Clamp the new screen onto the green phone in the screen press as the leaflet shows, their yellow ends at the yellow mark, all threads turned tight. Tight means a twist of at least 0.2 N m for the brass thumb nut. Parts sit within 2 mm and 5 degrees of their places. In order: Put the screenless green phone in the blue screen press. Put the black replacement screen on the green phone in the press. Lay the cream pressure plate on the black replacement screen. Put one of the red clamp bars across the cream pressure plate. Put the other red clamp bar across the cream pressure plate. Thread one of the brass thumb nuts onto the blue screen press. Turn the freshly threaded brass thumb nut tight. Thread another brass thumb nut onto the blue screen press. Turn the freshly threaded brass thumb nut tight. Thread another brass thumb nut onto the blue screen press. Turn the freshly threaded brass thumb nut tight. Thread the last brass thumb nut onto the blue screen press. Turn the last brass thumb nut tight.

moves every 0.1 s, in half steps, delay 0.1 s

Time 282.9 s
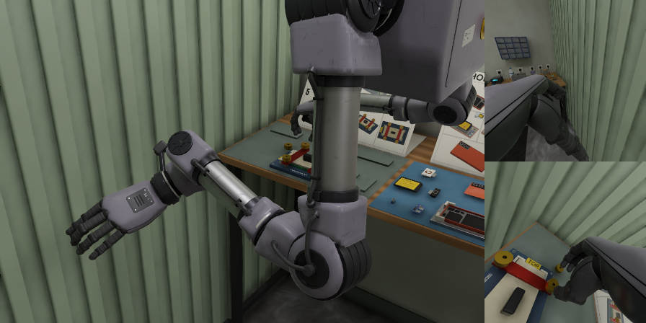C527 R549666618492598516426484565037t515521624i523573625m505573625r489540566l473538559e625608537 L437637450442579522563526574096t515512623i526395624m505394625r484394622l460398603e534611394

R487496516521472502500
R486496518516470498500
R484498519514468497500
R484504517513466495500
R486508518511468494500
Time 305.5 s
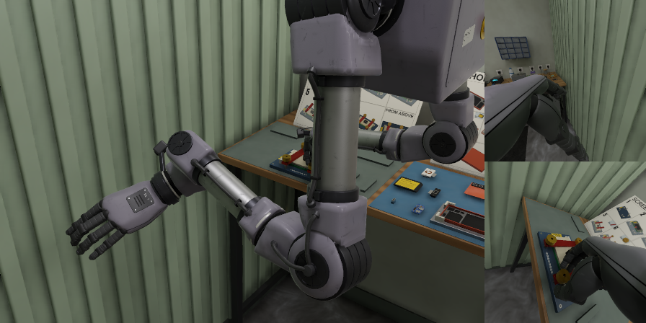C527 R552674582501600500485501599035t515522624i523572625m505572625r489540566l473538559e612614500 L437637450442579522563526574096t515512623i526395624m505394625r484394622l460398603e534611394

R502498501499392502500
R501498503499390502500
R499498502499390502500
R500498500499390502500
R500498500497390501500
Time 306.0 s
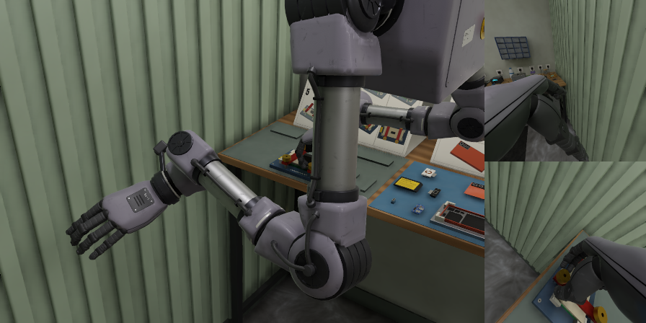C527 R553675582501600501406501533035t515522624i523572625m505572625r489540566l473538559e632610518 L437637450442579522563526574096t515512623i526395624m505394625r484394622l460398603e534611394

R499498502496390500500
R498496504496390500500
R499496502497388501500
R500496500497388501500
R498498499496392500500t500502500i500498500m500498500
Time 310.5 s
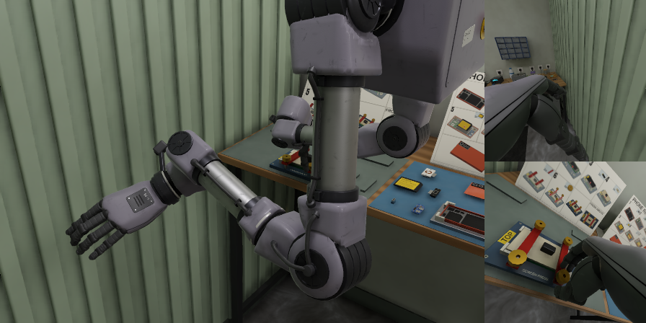C527 R552674582500600499569500572035t514521624i523571625m505573625r488541561l473539555e590615508 L437637450442579522562526574096t515512623i526395624m505394625r484394622l460398603e534611394

R500500500502388501500r500499504l500499503
R503500499501392503500l500499502
R502498501501390503500
R502498501501392503500
R500498500499392502500
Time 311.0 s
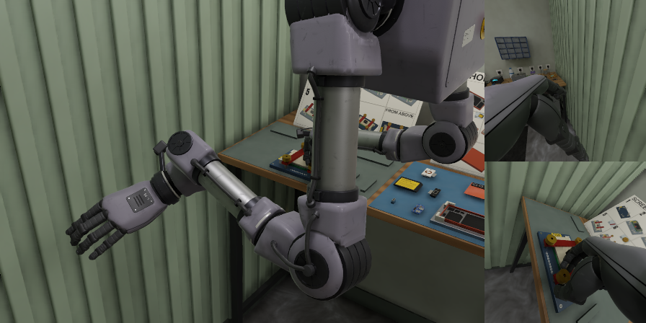C527 R552675582501600500476500597035t515522624i523572625m505572625r489540566l473538559e612614500 L437637450442579522563526574096t515512623i526395624m505394625r484394622l460398603e534611394

R500498500499392502500
R499498502499390502500
R501498503499388502500
R499498502499392502500
R500498500497390501500
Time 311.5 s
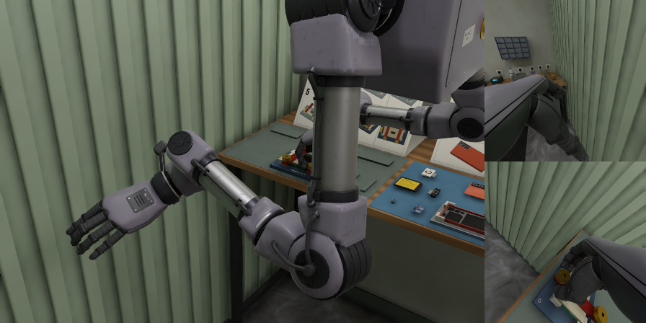C527 R553675582501600501406501534035t515522624i523572625m505572625r489540566l473538559e631610518 L437637450442579522563526574096t515512623i526395624m505394625r484394622l460398603e534611394

R500498500496390500500
R499496502496390500500
R497496501497390501500
R497496501497392501500
R500498500496388500500t500501500m500499500
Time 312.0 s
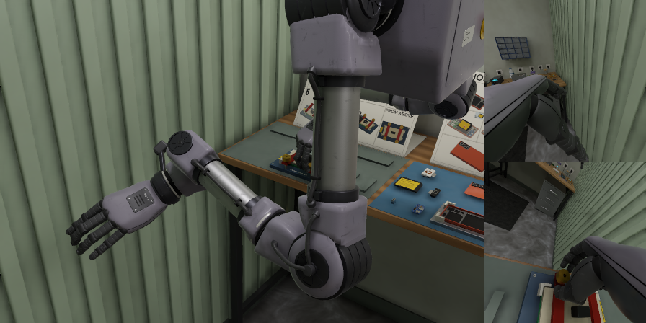C527 R553675582500600502420501439035t515522624i523572625m505572625r489540566l473538559e626606541 L437637450442578522562526574096t515512623i526395624m505394625r484394622l460398603e534611394

R500498500496388498500t500504500i500496500m500495500
R498498499497396497500i499493500
R496498498497434497500t500504500i499494500m500495500
R498498499499474497500t500503500m500495500
Rt500503500i500497500
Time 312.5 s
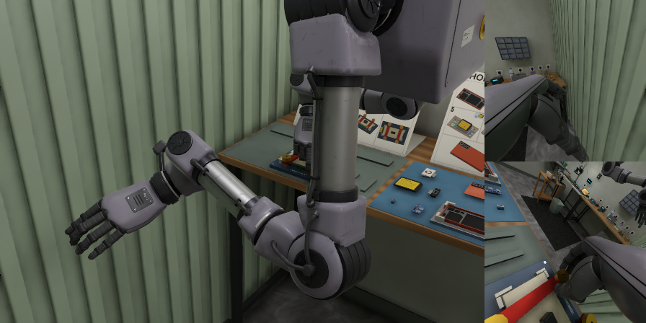C527 R552675582499600500485500401026t515526624i522566625m505567625r489540566l473538559e601608547 L437637450442578522562526574096t515512623i526395624m505394625r484394622l460398603e534611394

Rt500503500i500501500
R498498499498502499500t500499500i500501500
R500500500500514500500t501507498i500497499m500496498r500500499l500500499
R500500500500534500500t501516496i499492498m500493497r500500497l500500497
R503502499500564500500t501514496i499493498
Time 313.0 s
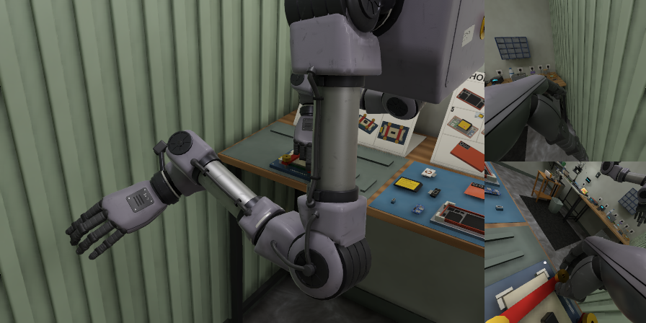C527 R552674582500600501481501402021t515528624i522565625m505563625r489540565l473538559e601608547 L437637450442578522562526574096t515512623i526395624m505394625r484394622l460398603e534611394

R502500501500594500500t502515496i499493499m500493498r500500497
R503500499499608502500t503517495i499492498m500492497r500500497l500500498
R503500499499610502500t503518494i499491497l500500498
R501500498499610502500r500500497l500500498
R502502496501610503500t503517495r500501497l500501498
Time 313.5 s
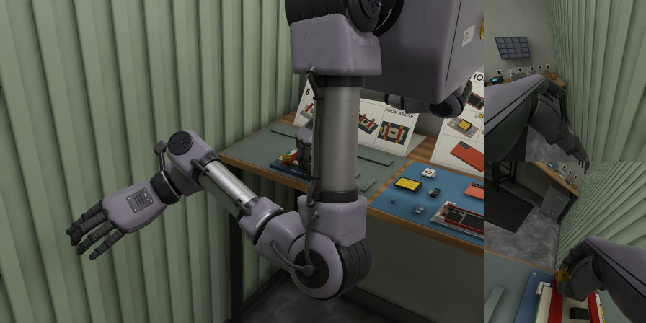C527 R552674582501600500413501451019t514530624i522565625m505562625r489540561l473538555e624606543 L437637450442579522563526574096t515512623i526395624m505394625r484394622l460398603e534611394

R502500496501610503500i499492498l500501498
R500500496501612503500
R499500497502610501500t504517495r500501498l500501498
R499500497502610501500
R497500497502608501500t504515495m500493497r500501498
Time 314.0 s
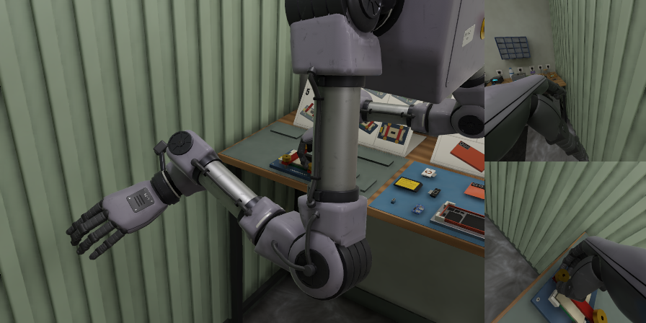C527 R553674582500600499411501546019t514530624i522565625m505562625r488542557l473539552e633609521 L437637450442579522563526574096t515512623i526395624m505394625r484394622l460398603e534611394

R497500497503612499500t503515496r500501499l500501499
R496500498503612499500t503514496
R496500498503610499500
R496500498503612499500i499492498m500494498
R496500498503612499500
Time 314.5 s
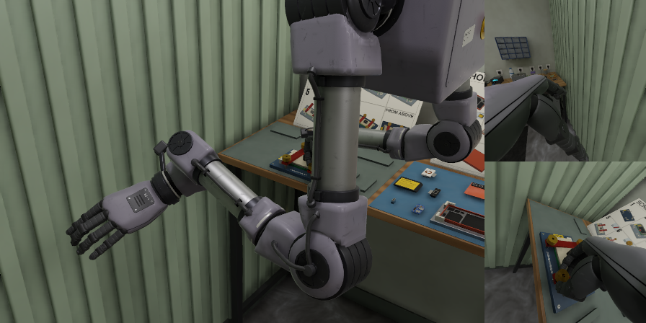C527 R553675582500600499489501599019t515529624i522565625m505562624r488543556l472540551e615614501 L437637450442578522562526574096t515512623i526395624m505394625r484394622l460398603e534611394

R496500500500610500500
R496500500500610500500
R497500501501612498500
R497500501499610497500t502510497i500495498m500496498
R497500503498610499500t501503499i500498499m500498499
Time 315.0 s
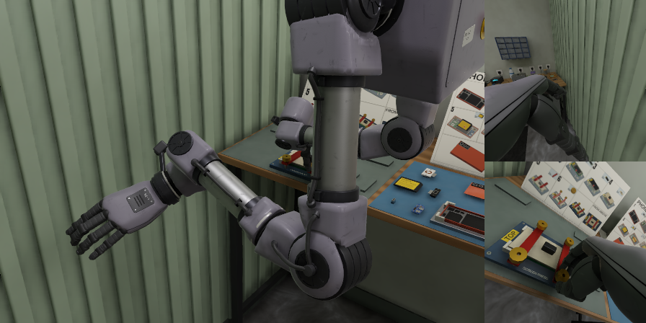C527 R553675582499600501578500563019t515529624i522565625m505562625r488543556l472540551e592615506 L437637450442578522562526574096t515512623i526395624m505394625r484394622l460398603e534611394

R497500503499602497500t500499500i500501500m500501500
R499498502499564497500
R499498502t501500500i500501500m500501500
R500500500498492499500t501500500i500501500
R500500500500468500500t501498500i500503500m500503500
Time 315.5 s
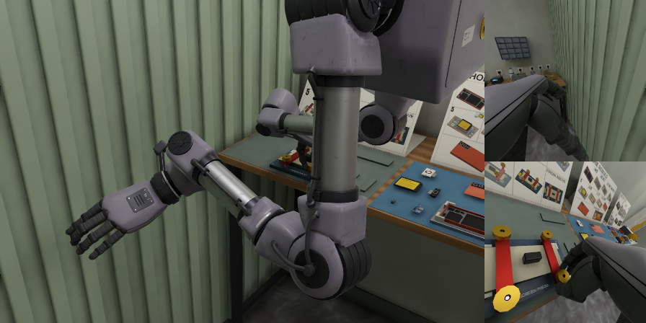C527 R552675582500600500599500510023t514527624i522566625m505564625r488543556l472540551e580613520 L437637450442578522562526574096t515512623i526395624m505394625r484394622l460398603e534611394

R500500500500436500500t501494500i501505500m500508500r500499503l500499502
R500502500500408500500t500494500m500509500r500499505l500499504
R501502498500392500500t500497500m500505500r500499505l500499504
R501500498502392501500r500499506l500499505
R501500498502390501500m500499500r500499505l500499504
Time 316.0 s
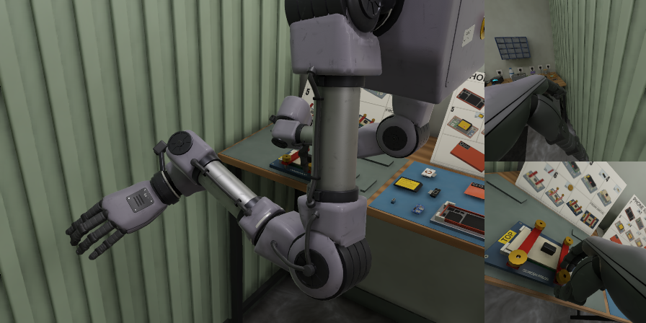C527 R552675582500600499568500573035t515522624i523571625m505573625r488542561l473539555e590615508 L437637450442579522562526574096t515512623i526395624m505394625r484394622l460398603e534611394

R501500498502390501500r500499504l500499504
R501500498502390501500
R502498501501392503500r500499501
R502498501499390502500
R502498501499390502500
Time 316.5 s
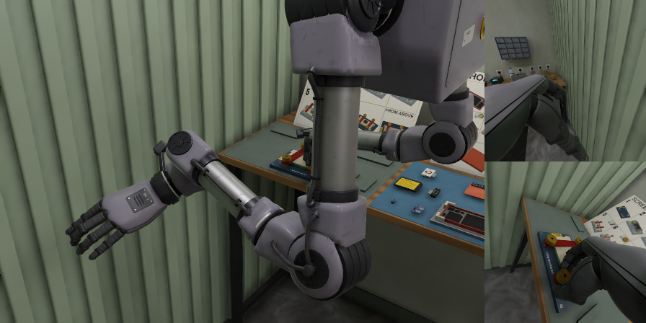C527 R552675582501600500477500597035t515522624i523571625m505572625r489540566l473538559e612614500 L437637450442579522563526574096t515512623i526395624m505394625r484394622l460398603e534611394

R500498500499390502500
R499498502499390502500
R499498502499390502500
R499498502499388502500
R500498500497388501500
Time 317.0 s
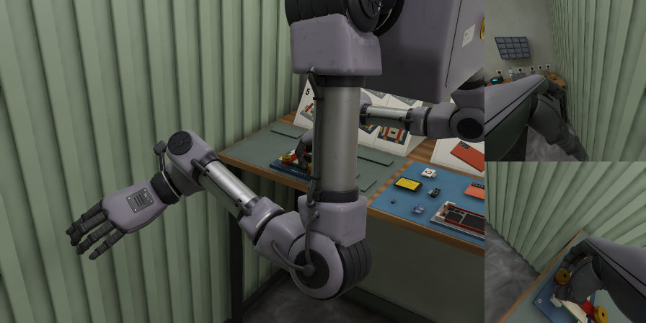C527 R552675582501600501406501534035t515522624i523571625m505572625r489540566l473538559e631610518 L437637450442579522563526574096t515512623i526395624m505394625r484394622l460398603e534611394

R500498500496390500500
R499498502496388500500
R499498502496392500500
R500498500496388500500
R498496499496392500500t500501500m500499500
